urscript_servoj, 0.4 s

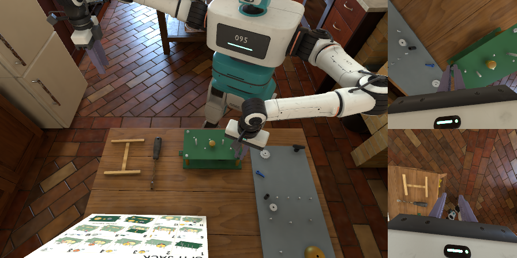R joints 132 62 -112 81 -74 108 -101, 450 -441 280, 0 0 -100, -88 -48 0, 40. L joints 106 38 -106 102 -79 81 65, 458 163 99, 0 0 -100, 6 -100 0, 9. Torso joints 372. Base. Camera 844 210 812, -47 -30 -83, -49 87 -3
servoj([2.3040, 1.0879, -1.9566, 1.4082, -1.2890, 1.8919, -1.7651]) # right
rq_move(175) # right
servoj([1.8463, 0.6564, -1.8583, 1.7818, -1.3840, 1.4121, 1.1384]) # left
rq_move(237) # left
set_torso([0.372])
set_base([0.000, 0.000, 0.0000])

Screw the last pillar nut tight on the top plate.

servoj([2.3029, 1.0883, -1.9570, 1.4092, -1.2894, 1.8904, -1.7647]) # right
servoj([1.8049, 0.6653, -1.8105, 1.7806, -1.4107, 1.4394, 0.2627]) # left
rq_move(255) # left
